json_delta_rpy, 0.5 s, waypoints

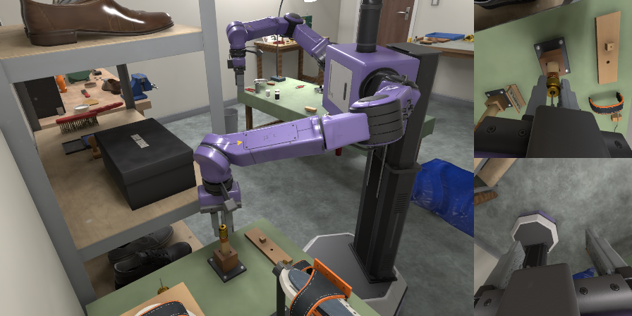R 453 -280 1076, 0 0 -100, 0 -100 0, 94. L 566 445 929, 0 0 -100, -100 -7 0, 20. Base. Camera 547 1048 1454, -4 -88 -48, -100 8 -6

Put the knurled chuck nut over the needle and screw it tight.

{"right": {"position": {"x": -0.1, "y": 0.1, "z": 0.1}}, "left": {"position": {"x": 0.0, "y": 0.7, "z": -0.3}, "rotation": {"roll": 0.1, "pitch": 0.1, "yaw": -75.0}, "grip": 0.00}}
